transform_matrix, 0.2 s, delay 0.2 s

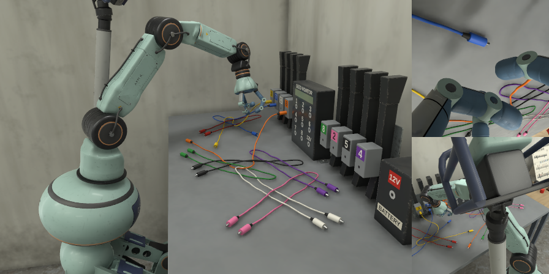R 506 177 86, 12 -33 -94, 31 -88 35, 35, tips 0 29 102, 21 12 133, -21 12 132. Base. Camera 197 -1059 447, 9 94 -33, 99 -12 -6
matrix: 0.943 0.311 0.115 0.506 0.332 -0.883 -0.331 0.177 -0.001 0.351 -0.937 0.086; gripper: 0.035; thumb: 0.000 0.029 0.102; index: 0.021 0.012 0.133; middle: -0.021 0.012 0.132
base: 0.000 0.000 0.000

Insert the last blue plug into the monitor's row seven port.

matrix: 0.936 0.327 0.129 0.506 0.351 -0.879 -0.323 0.179 0.008 0.348 -0.938 0.027; index: 0.020 0.012 0.133; middle: -0.021 0.012 0.133
